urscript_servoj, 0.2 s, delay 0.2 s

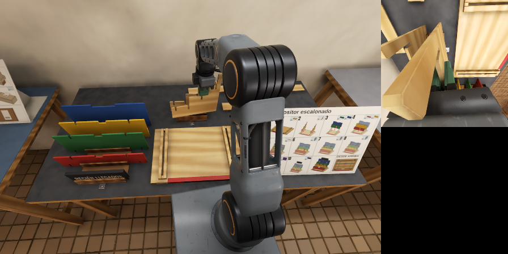R joints -1 27 92 0 61 88, 547 7 211, 0 0 -100, -100 -5 0, 6. Torso joints 462. Base. Camera 12 154 720, 57 -10 -81, -17 -99 0
servoj([-0.0162, 0.4705, 1.6014, -0.0038, 1.0657, 1.5415])
rq_move(240)
set_torso([0.462])
set_base([0.000, 0.000, 0.0000])

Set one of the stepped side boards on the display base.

servoj([0.0204, 0.3563, 1.7535, -0.0222, 1.0250, 1.2088])
rq_move(255)
